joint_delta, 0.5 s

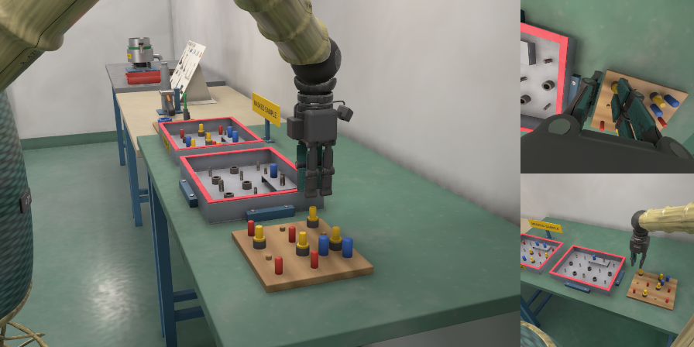R joints 132 18 47 101 -50 -61 49, 718 -5 88, 0 1 -100, 15 -99 -1, 27. Torso joints 483. Camera 480 -945 428, 14 94 -31, 99 -15 -2

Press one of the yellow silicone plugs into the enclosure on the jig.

R499515483510490508490500
